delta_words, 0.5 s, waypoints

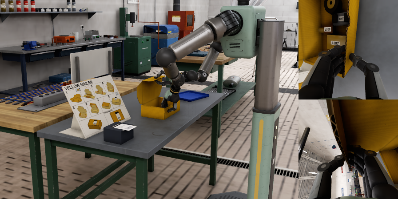R 47 434 2282, -98 5 -17, 6 100 -4, 0, tips 0 -10 144, 23 4 145, 0 5 145, -23 5 146. L 114 603 2164, -24 88 41, 80 42 -42, 0, tips 0 10 144, 23 -8 146, 0 -5 147, -23 -3 146. Base. Camera 661, 0 24 97, 100 0 0

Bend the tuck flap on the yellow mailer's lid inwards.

R left 4 down 25 away 4 tipaway 7 tipleft 13t500508496i500496498m500496498r500495498 L up 1 cw 1t500472483i500516492m500518491r500516492 B499500500
